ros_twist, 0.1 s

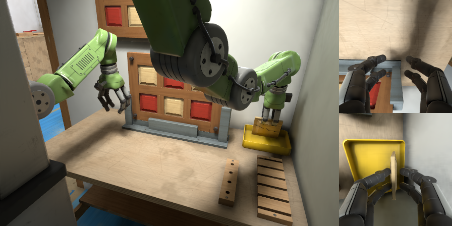R 643 -439 98, 35 -1 -94, 94 0 35, 17, tips 19 -17 146, 18 16 147, -18 16 146, -18 -16 146. L 456 142 136, 12 0 -99, 1 100 1, 40, tips 18 28 147, 18 -28 147, -18 -28 147, -18 28 147. Base. Camera -221 -331 470, 86 31 -41, 34 -94 1

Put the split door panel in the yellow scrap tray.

right_twist: {linear: {x: -0.038, y: -0.001, z: -0.048}, angular: {x: 0.00, y: 0.00, z: 0.04}}
right_gripper: {position: 0.036}
right_thumb: {thumb_x: 0.000, thumb_y: 0.000, thumb_z: 0.000}
right_index: {index_x: 0.000, index_y: 0.000, index_z: 0.000}
right_middle: {middle_x: 0.000, middle_y: 0.000, middle_z: 0.000}
right_ring: {ring_x: 0.000, ring_y: 0.000, ring_z: 0.000}
left_twist: {linear: {x: 0.000, y: 0.000, z: 0.000}, angular: {x: 0.00, y: 0.00, z: 0.00}}
left_gripper: {position: 0.040}
left_thumb: {thumb_x: 0.000, thumb_y: 0.000, thumb_z: 0.000}
left_index: {index_x: 0.000, index_y: 0.000, index_z: 0.000}
left_middle: {middle_x: 0.000, middle_y: 0.000, middle_z: 0.000}
left_ring: {ring_x: 0.000, ring_y: 0.000, ring_z: 0.000}
cmd_vel: {linear: {x: 0.000, y: 0.000}, angular: {z: 0.00}}
